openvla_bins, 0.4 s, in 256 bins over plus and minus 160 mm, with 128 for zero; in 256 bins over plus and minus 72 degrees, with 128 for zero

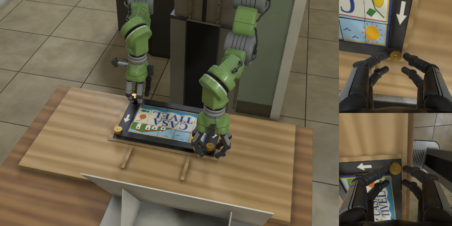R -103 -57 1492, -1 75 67, 28 -64 72, 32, tips 18 -24 146, 18 24 147, -18 23 146, -18 -23 146. L 122 109 1308, -1 75 67, 99 9 -8, 31, tips 19 24 146, 18 -24 147, -18 -24 147, -18 23 146. Base. Camera 1004, 1 -75 -66

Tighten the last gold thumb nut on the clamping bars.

125 121 137 129 64 71 64 128 128 128 128 128 128 128 128 128 128 128 128 139 125 132 128 62 69 63 128 128 128 128 128 128 128 128 128 128 128 128 128 128 128
